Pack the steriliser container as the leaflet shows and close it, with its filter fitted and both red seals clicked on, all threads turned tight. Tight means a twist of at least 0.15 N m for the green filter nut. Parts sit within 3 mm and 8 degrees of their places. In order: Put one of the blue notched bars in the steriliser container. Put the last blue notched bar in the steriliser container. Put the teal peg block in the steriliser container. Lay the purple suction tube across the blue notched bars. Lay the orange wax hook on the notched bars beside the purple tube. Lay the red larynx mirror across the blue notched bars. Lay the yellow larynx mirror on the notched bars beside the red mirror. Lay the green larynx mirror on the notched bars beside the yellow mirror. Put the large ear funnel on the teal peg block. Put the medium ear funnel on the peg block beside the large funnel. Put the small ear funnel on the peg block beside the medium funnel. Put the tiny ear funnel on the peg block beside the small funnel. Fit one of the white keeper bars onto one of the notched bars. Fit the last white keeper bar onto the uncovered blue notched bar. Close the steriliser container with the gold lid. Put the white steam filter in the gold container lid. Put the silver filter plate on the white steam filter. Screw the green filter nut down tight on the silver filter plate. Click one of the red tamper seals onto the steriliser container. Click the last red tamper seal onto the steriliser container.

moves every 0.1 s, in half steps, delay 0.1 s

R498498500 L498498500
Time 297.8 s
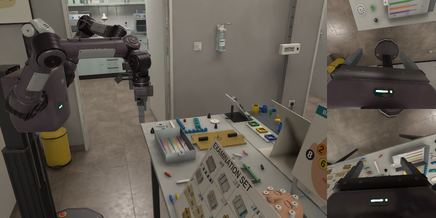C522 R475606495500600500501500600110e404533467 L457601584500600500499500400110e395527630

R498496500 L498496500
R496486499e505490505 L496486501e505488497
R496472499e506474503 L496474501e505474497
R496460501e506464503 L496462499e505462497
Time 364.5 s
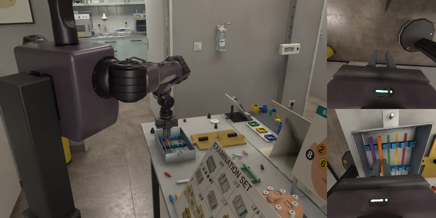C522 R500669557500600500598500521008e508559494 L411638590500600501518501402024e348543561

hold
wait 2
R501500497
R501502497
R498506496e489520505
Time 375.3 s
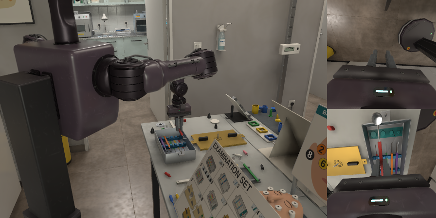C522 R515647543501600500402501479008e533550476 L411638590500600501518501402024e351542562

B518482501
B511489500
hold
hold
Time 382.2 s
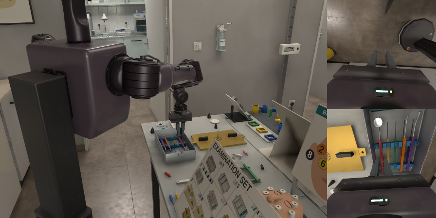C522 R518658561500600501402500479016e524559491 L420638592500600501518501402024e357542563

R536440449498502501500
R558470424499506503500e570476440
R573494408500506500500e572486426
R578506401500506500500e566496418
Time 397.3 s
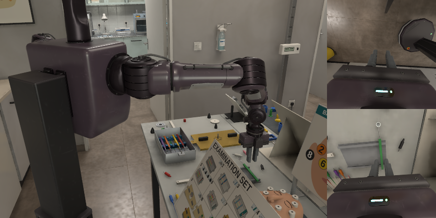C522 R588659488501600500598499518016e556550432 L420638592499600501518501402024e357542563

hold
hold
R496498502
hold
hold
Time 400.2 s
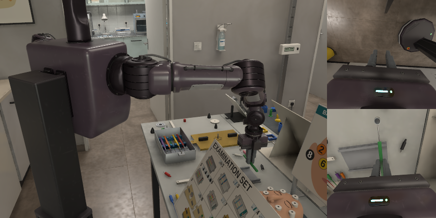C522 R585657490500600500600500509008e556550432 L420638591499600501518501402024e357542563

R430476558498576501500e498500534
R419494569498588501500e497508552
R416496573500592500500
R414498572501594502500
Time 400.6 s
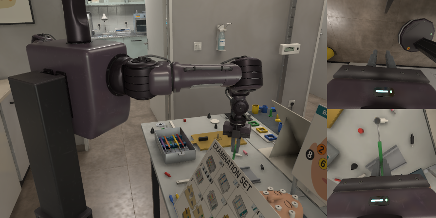C522 R569654505500600500586500448008e555551439 L420638592499600501518501402024e357543563

R413498570501594502500
R415498569500592500500
R415498569500592500500
R415498569499592503500
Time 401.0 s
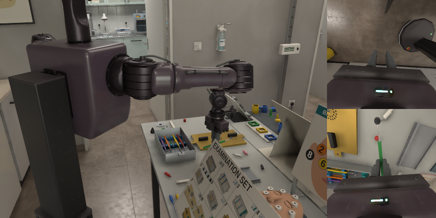C522 R550654520499600500532500405008e552557452 L420638592499600501518501402024e357543563

R416498571499592503500
R416498571500594500500e463522578
R415500569500594500500e456512583
R416498571500592500500e449506582
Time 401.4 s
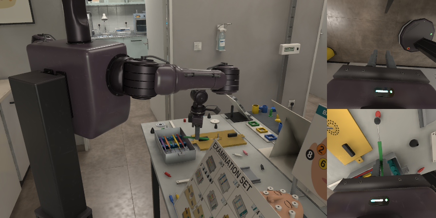C522 R531654537499600500463500407008e545561468 L420638592499600501518501402024e357543563

R417496570500592500500e442502581
R417496568500592500500e434508578
R420498567500590500500e427516572
R432500555500576500500e433516556
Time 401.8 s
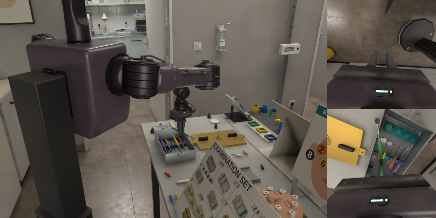C522 R513654553499600500412500453008e531563484 L420638592500600501518501402024e357542563

R451502537500556500500
R474502520503532501500
R490504507503514501500
R497504499
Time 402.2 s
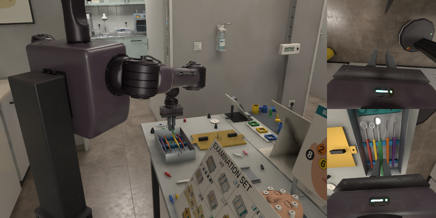C522 R506655559499600501402500479008e524565489 L420638592500600501518501402024e357543563

hold
hold
hold
hold
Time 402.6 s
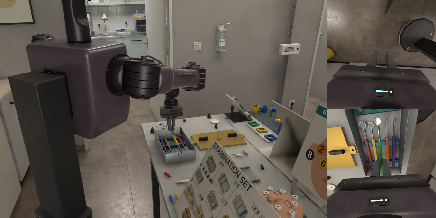C522 R506655559499600501402500479008e524566489 L420638592500600501518501402024e357543563

hold
R503498492
hold
hold
hold
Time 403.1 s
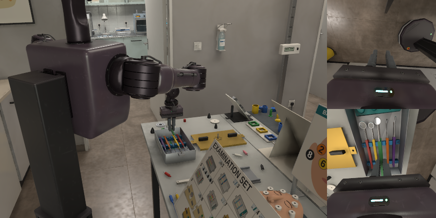C522 R506655559499600501402500479008e525566489 L420638592500600501518501402024e357543563

R497510499499500498500
R497522499
R498530496
R500532496
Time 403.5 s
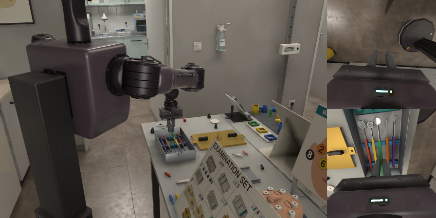C522 R506659559500600501402500479008e522568490 L420638592500600501518501402024e357543563

R500532496
R500530496
R501526497
R500520496
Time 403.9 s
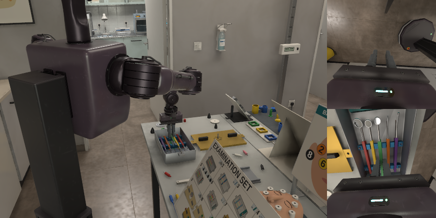C522 R506666559500600501402500479008e520571491 L420638592499600501518501402024e357543563

R500512496
R501504497
hold
R500498496
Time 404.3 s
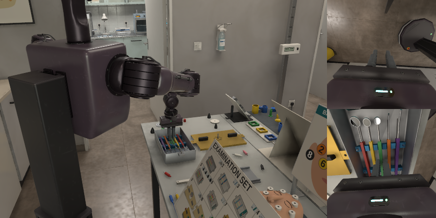C522 R506669559500600501402500479008e519572491 L420638592500600501518501402024e357543563

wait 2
R500500496
R499500494
R499502494501500502500
R502506495
R500510496
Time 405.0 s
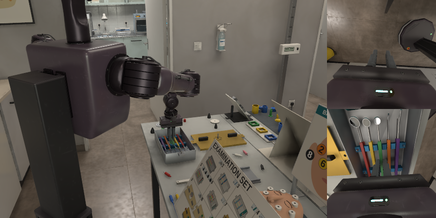C522 R506669559499600501402500479008e519573490 L420638592500600501518501402024e357543563

R498510496
R498510496
R500508496
R500504496
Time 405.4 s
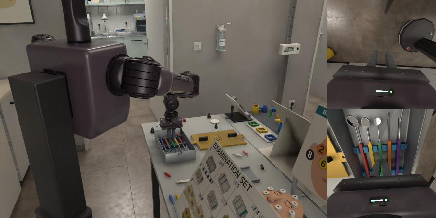C522 R506672559499600501402500479008e518574491 L420638592500600501518501402024e357543563

hold
hold
R501502497500500500510
R501502497500500500505
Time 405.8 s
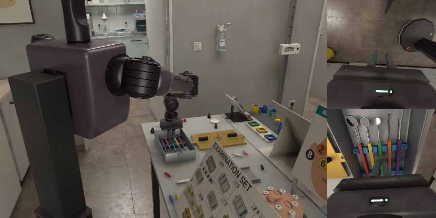C522 R506672559499600501402500479008e517574491 L420638592500600501518501402024e357543563

hold
hold
hold
R500498496
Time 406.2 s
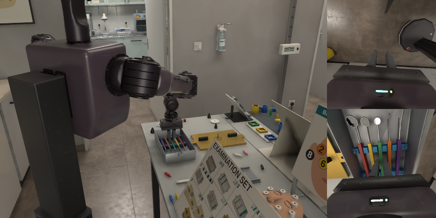C522 R506673559500600500402500479013e517574491 L420638592500600501518501402024e357543563

R499492494
R500474496
R500452496502500499539
R502422495
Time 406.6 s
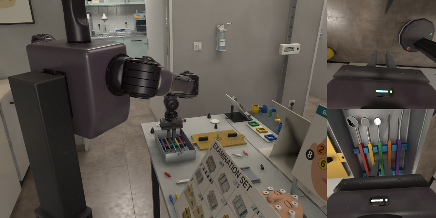C522 R506669559500600501402500479013e520572490 L420638592500600501518501402024e357543563

R507406486500498500500e534448493
R518418466500492500500e548436481
R530448436498486501500e560442462
R544480408498478501500e571468438
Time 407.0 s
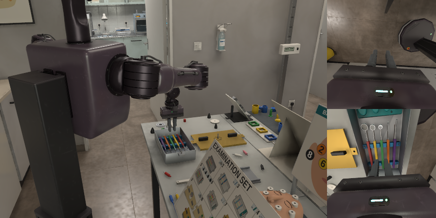C522 R508652554500600502403501475028e532560484 L420638592500600500518501402024e357542563

R554502390498474501500e574488416
R558510384498472501500e568492408
R558510386500472500500
R557510387500472500500
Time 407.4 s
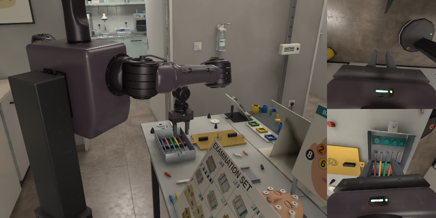C522 R520652531500600501410500457052e548557463 L420638592499600501518501402024e357543563

R556512389500472500500
R555516392500472500500
R547520404498476501500
R533528432498486501500
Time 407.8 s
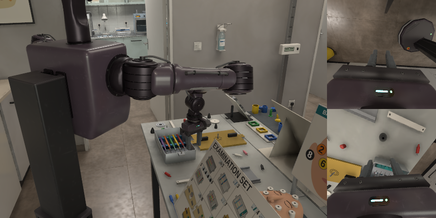C522 R532655507500600501421500439052e555556441 L420638592500600501518501402024e357543563

R519532463500492500500
R506528484
R500518496
hold
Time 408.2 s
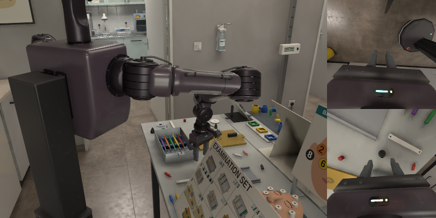C522 R536662500499600501425500434052e555558437 L420638592499600501518501402024e357543563

R499500498
hold
hold
hold
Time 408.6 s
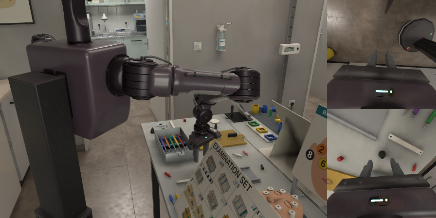C522 R536662500499600501425500434052e555558437 L420638592499600501518501402024e357543563

hold
R498500501
R498500501
hold
hold
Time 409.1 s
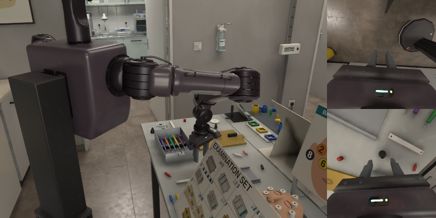C522 R536662501499600501425500434052e555558437 L420638592499600501518501402024e357543563

R499516494
R498532490499500498500
R499540492
R500542496
